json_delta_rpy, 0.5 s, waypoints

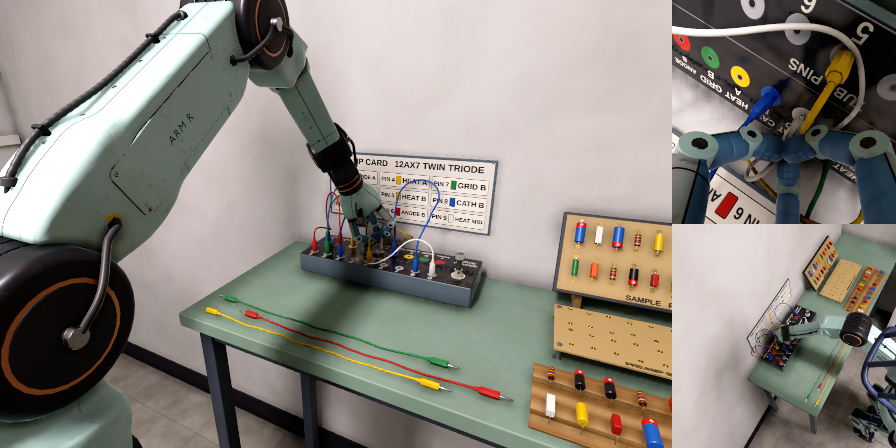R 643 126 89, 46 -20 -86, -5 97 -25, 0, tips 0 -7 132, 7 3 131, -5 7 135. Base. Camera -65 -344 428, 71 61 -34, 64 -76 -3

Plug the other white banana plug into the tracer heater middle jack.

{"arm": {"position": {"x": 0.0, "y": 0.9, "z": -17.8}, "rotation": {"roll": -0.1, "pitch": 0.4, "yaw": 0.1}, "grip": 0.08, "thumb": {"thumb_x": 0.0, "thumb_y": 16.0, "thumb_z": -12.7}, "index": {"index_x": -17.5, "index_y": -9.0, "index_z": -16.6}, "middle": {"middle_x": 22.5, "middle_y": -17.1, "middle_z": -24.6}}, "base": {"forward": 0.1, "left": 0.0, "turn_left": 0.0}}
